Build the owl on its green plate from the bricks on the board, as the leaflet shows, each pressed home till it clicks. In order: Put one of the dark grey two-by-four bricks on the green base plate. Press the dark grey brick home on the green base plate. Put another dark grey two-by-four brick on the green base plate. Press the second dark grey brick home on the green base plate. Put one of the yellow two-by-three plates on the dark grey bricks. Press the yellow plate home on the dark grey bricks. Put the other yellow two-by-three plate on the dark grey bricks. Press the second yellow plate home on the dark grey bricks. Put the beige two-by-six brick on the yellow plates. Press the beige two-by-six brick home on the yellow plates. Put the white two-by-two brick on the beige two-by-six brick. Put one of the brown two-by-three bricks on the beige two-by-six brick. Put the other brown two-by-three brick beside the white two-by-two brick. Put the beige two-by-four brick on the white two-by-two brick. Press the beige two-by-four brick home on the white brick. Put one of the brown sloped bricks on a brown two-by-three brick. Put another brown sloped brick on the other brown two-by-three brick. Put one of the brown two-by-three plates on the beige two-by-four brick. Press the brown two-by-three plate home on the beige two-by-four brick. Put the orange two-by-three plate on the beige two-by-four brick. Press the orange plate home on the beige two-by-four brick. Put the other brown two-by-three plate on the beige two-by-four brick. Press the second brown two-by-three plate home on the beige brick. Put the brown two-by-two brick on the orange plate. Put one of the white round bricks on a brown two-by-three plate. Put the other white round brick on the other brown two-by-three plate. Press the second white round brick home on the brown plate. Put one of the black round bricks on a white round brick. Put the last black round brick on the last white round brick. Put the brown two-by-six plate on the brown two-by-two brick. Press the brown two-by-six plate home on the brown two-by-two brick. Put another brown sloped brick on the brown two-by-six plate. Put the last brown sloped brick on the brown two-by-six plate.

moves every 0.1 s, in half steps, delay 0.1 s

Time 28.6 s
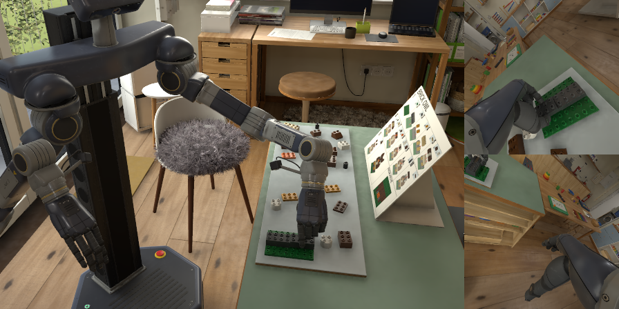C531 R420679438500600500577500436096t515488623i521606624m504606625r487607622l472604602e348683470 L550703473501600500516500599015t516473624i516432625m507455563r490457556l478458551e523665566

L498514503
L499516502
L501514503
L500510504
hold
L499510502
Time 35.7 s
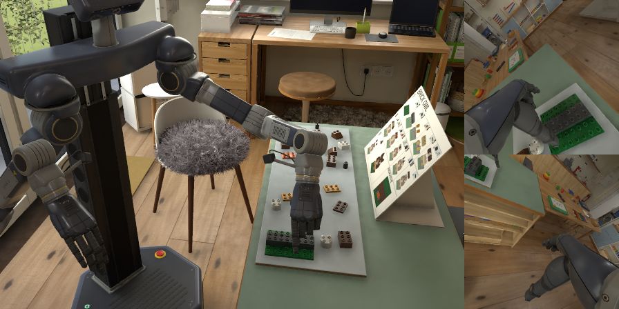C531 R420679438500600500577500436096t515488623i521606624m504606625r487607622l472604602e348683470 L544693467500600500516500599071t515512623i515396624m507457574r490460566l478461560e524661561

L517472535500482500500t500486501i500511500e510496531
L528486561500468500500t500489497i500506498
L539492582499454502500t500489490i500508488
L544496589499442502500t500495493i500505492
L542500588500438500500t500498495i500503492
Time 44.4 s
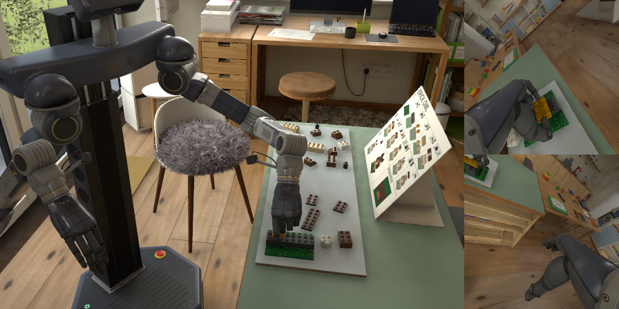C531 R420679438500600500577500436096t515488623i521606624m504606625r487607622l472604602e348683470 L534701477500600500515500599027t516482607i517425608m506455563r490457556l478458551e523669575

hold
hold
L501498503
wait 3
L500504504
L501510507501502498500
hold
hold
L499500502
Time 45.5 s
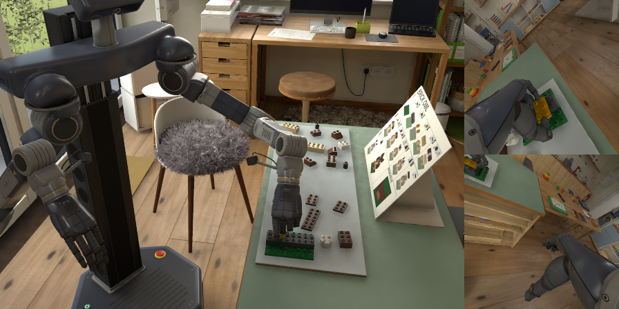C531 R420679438500600500577500436096t515488623i521606624m504606625r487607622l472604602e348683470 L534702478501600500516500599027t516482607i517425608m506455563r490457556l478458551e522669575

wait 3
L499500502
L497500501
L497502501
hold
L499502502
L499502502
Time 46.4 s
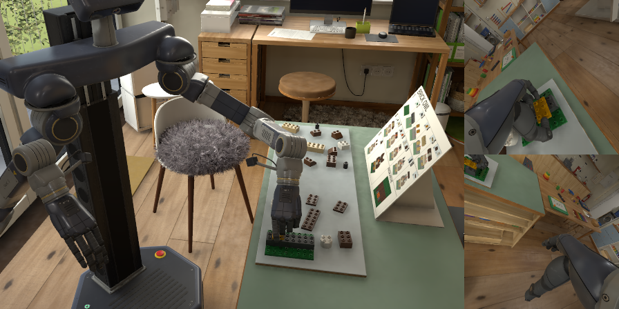C531 R420679438500600500577500436096t515488623i521606624m504606625r487607622l472604602e348683470 L534703478501600500516500599027t516482607i517425608m506455563r490457556l478458551e522670575

L498506503
L498508503
L499512502
L499514502
hold
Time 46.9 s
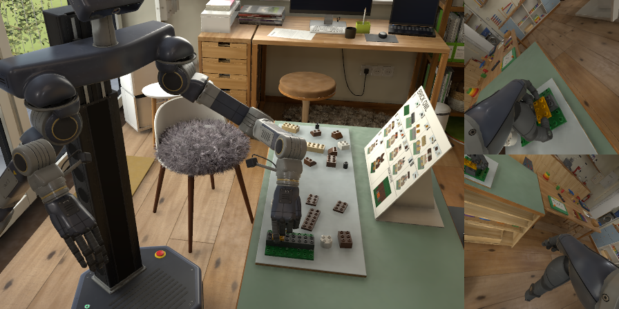C531 R420679438500600500577500436096t515488623i521606624m504606625r487607622l472604602e348683470 L534704478501600500516500599027t517482607i517425607m506455563r490457556l478458551e522670575

L501508503
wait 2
L499506502t499497499i500503500
L499504502t499500500i500501500
L499502502t499502500i500499500
L501498503t500503501i500497502
L501486503t499504503i499496504
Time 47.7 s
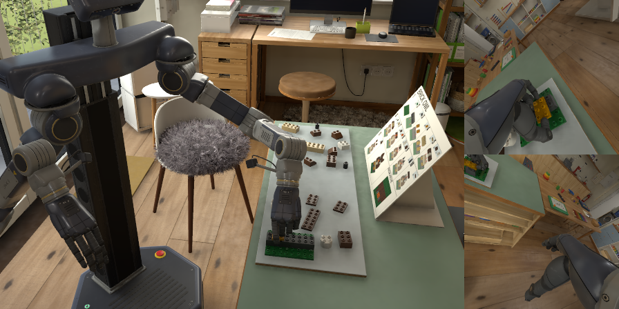C531 R420679438500600500577500436096t515488623i521606624m504606625r487607622l472604602e348683470 L534704478500600500516500599028t516483607i517424606m506455563r490457556l478458551e522670575

L499476502t500503502i499497503
L496476495m500501504r500501502l500501501
L496482482t500501500m500501507r500502506l501502505
L496492459m500501507r500501504l500501503
L494500442m500500506r500501506l501501505e503478449
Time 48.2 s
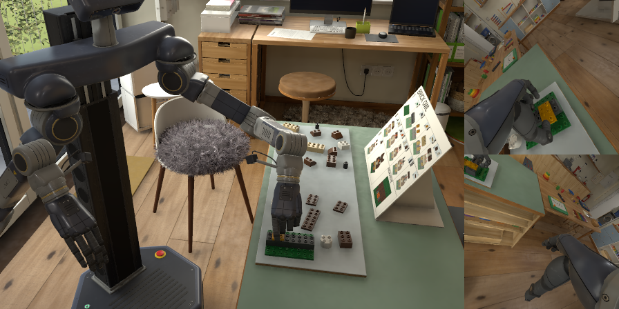C531 R420679438500600500577500436096t515488623i521606624m504606625r487607622l472604602e348683470 L534699474501600500516500599033t516487609i516421610m506457568r490458560l478460554e523668573

L495508460m500500504r500501505l501501504e501486466
L499512490r500502503
L501516503m500500502r500500502l500500502
L500518504r500500501l500500501
L498522503t499500501
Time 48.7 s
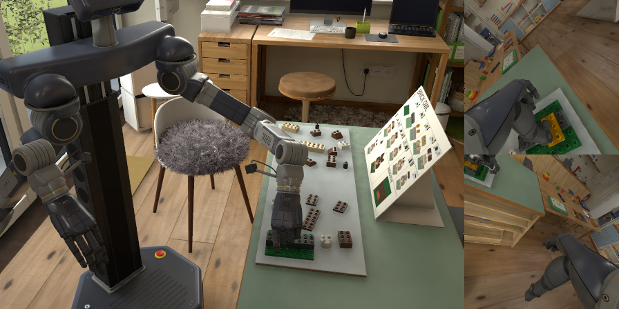C531 R420679438500600500577500436096t515488623i521606624m504606625r487607622l472604602e348683470 L533702467501600500516500599033t515487608i516421610m506457574r490460565l479461559e523666566

L499526502
L499532502
L501538503
L501538503t501501503
hold
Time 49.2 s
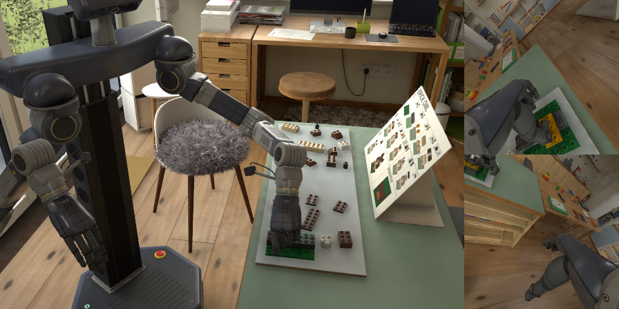C531 R420679438500600500577500436096t515488623i521606624m504606625r487607622l472604602e348683470 L533703467502600501516499599032t515486608i516421610m506457574r490460566l479461559e522666566

L501524503
L501514503t501501504
L501500503
L501488503t501501504
L500470504496500503500
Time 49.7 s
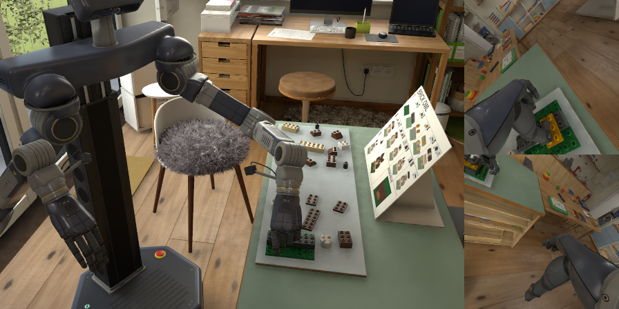C531 R420679437500600500577500436096t515488623i521606624m504606625r487607622l472604602e348683470 L533702467501600502516498599032t516486610i516421610m506457574r490460566l479461559e522666565

L497456505t500501500
L498468503t500500498
L499488502
hold
L499498502t499500499
hold
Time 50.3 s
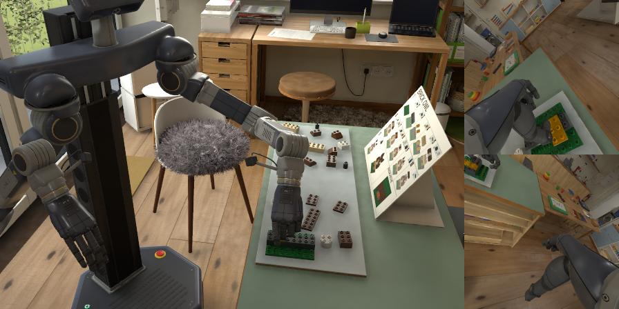C531 R420679437500600500577500436096t515488623i521606624m504606625r487607622l472604602e348683470 L533696467500600500516500599033t516487610i516421610m506457574r490460566l479461559e524664566

hold
hold
L502500524t500502503i499497503e503502523
L505504549500498500500e503510543
L506512551
L504522541500498500500i500500501
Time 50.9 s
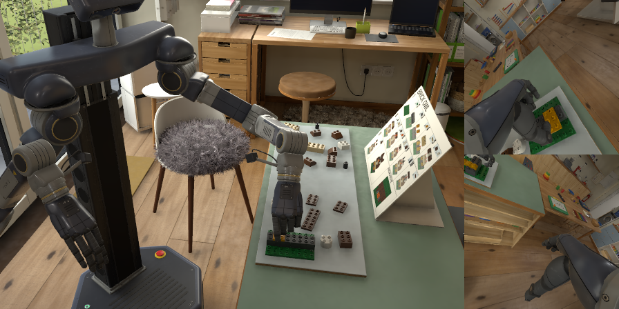C531 R420679437500600500577500436096t515488623i521606624m504606625r487607622l472604602e348683470 L534697474500600500515500599036t515489612i515418613m506457574r490460566l479461559e524665571

L502530524
L501530507
L499520502
hold
hold
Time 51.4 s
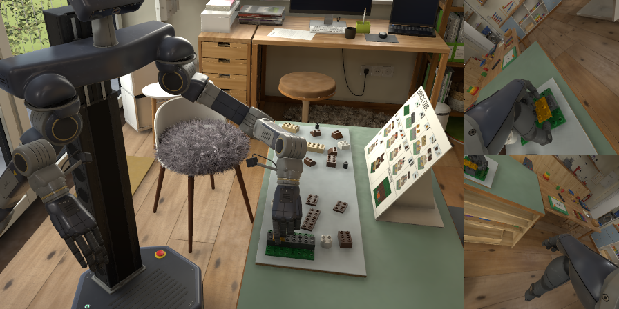C531 R420679437500600500577500436096t515488623i521606624m504606625r487607622l472604602e348683470 L534703478500600500514500599036t515489612i515418613m506457574r490460566l479461559e522670576

hold
Lt501495494i501505494
hold
Lt501496496i501504496
Lt500496498i500504499
Lt500495500i500505500
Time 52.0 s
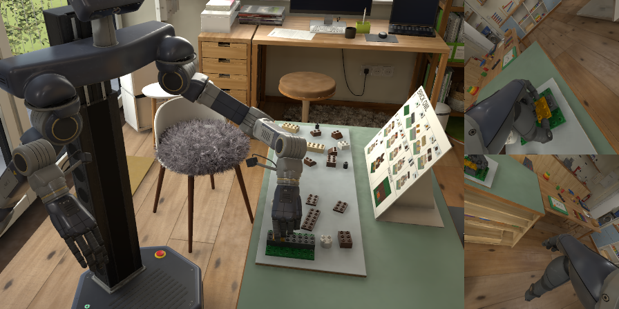C531 R420679438500600500577500436096t515488623i521606624m504606625r487607622l472604602e348683470 L534703478500600500515500599028t516483607i516423608m506457574r490460566l479461559e522670576

Lt501495500i501505500
Li501505500
Lt500502500i500501500
Lt499499499i500502499m500500499r500500499l500500499
Lt499497499i500503499m500500497r500500497l500500497
L499496502t500496499i500504499l501500497
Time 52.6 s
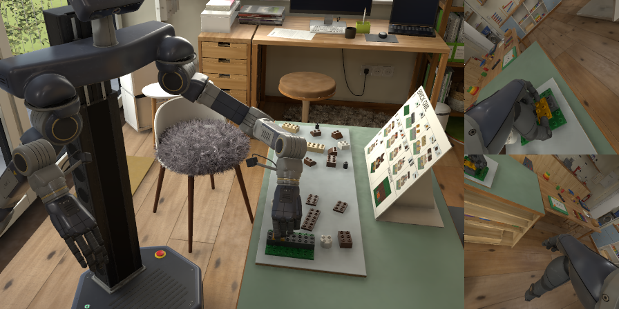C531 R420679438500600500577500436096t515488623i521606624m504606625r487607622l472604602e348683470 L534703478500600500515500599021t516479606i517429607m506457574r490460565l479461559e522670576

L499494502t501495499i501505499m500500497r500500497
L500490500m500500497r500500497l501499498
L499486502i501506499m500500497l500500498
L499488502t500497499i501504499m500500497r500500497l500500498
Lt499498499i500503499m500500497r500499498l500499498
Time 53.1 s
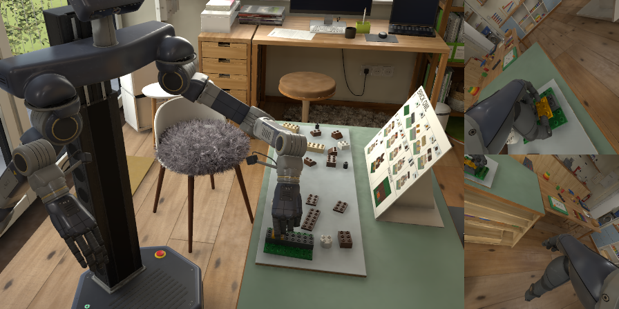C531 R420679438500600500577500436096t515488623i521606624m504606625r487607622l472604602e348683470 L534701478500600500515500599020t517478607i517430608m506457569r490460561l479460555e522669576

Lm500499498l500499499
L499498502t500498499m500499500r500499500
Lr500499501l500500501
hold
hold
hold
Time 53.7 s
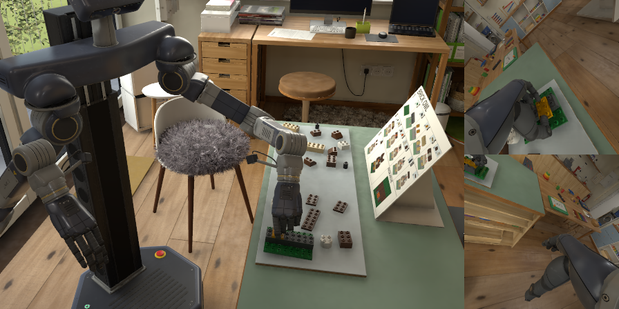C531 R420679438500600500577500436096t515488623i521606624m504606625r487607622l472604602e348683470 L534701478500600500515500599020t517478607i517430608m506456567r490458560l478459554e522669576

hold
L499506502500502500500
L497516501
L497516501500502500500
L497510501
L499510502
L499512502
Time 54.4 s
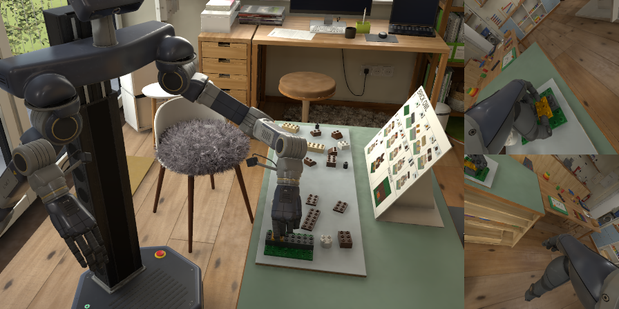C531 R420679438500600500577500436096t515488623i521606624m504606625r487607622l472604602e348683470 L534703478500600500516500599020t517478607i517430608m506456567r490458560l478459554e522670575

Lt499497499i501504499
Li501505499m500500499r500500499l500500499
L499510502m500500498r499500498
Lt499496499i501506499m500500497r499499497l500499498
hold
Lm500500498r500499498l500499498
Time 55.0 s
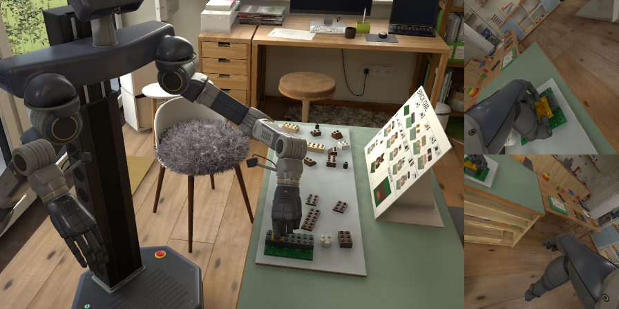C531 R420679438500600500577500436096t515488623i521606624m504606625r487607622l472604602e348683470 L534704478500600500516500599021t517478606i517430607m506456565r490458558l478459553e522670575

Lt499497499i501504499l500500499
Lt499499500i500502500m500500501r500500501l500500501
L498508503t500501500i500499500m500500501
L499506502t500503500i500498500
L499500502t499504500i499496500
L498490503t498505501i499495501
L497478501t498508504i498490504m500501504r500502503l501502503
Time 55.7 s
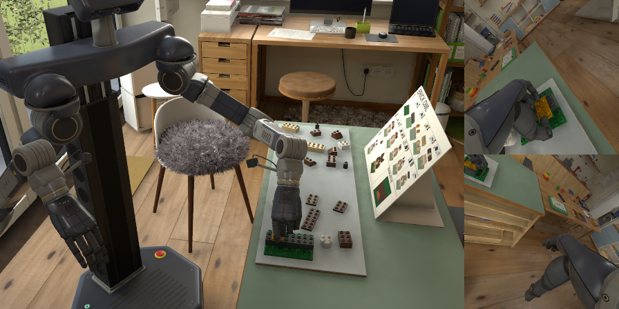C531 R420679437500600500577500436096t515488623i521606624m504606625r487607622l472604602e348683470 L534704478500600500516499599025t517481606i517427606m506456564r490457558l478458553e522670575

L497476494t499505503i499493504m500500506r500502504l500501503
L495482484i499496502m500500506r500500504l501503503e509482484
L493492459m500500505r500499503l501501504e508478465
L491500442m500500504r500500502l501501503
L492508461r500500502
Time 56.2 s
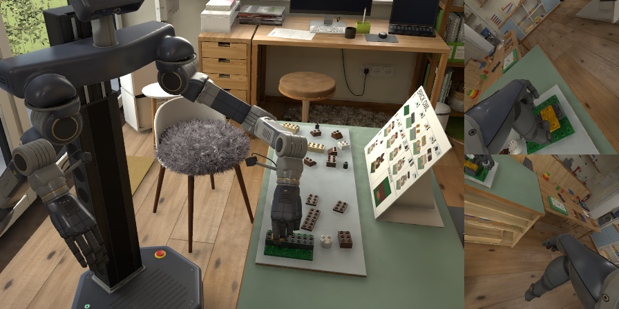C531 R420679438500600500577500436096t515488623i521606624m504606625r487607622l472604602e348683470 L533700471500600501516499599034t515487609i515419610m506456572r490458563l479461558e523666571

L497512489l500500501
L499516502r500500501
L500520504r500501501
L499520502
L501524503r500501501
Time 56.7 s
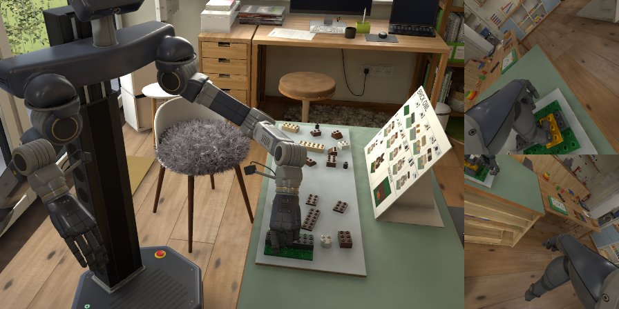C531 R420679438500600500577500436096t515488623i521606624m504606625r487607622l472604602e348683470 L532703467500600500516500599034t515486608i515419610m506456574r490459565l478461559e522666566

L501532503
L501536503
L501538503t500500502
L501536503t500501503
L502528501
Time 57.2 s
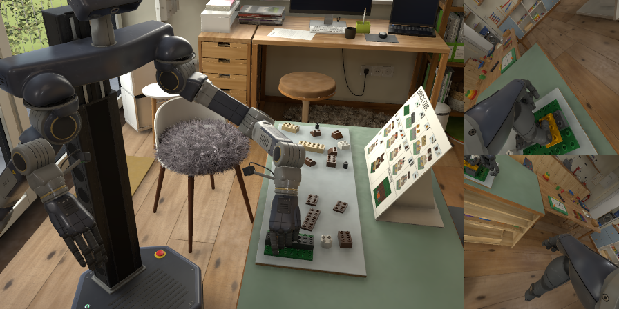C531 R420679438500600500577500436096t515488623i521606624m504606625r487607622l472604602e348683470 L532703468502600502516498599033t515486608i515419610m506456574r490460566l478461559e522666566

L502518501
L501504503
L501488503t500501503
L501470503t500501503
L498456503t500500501
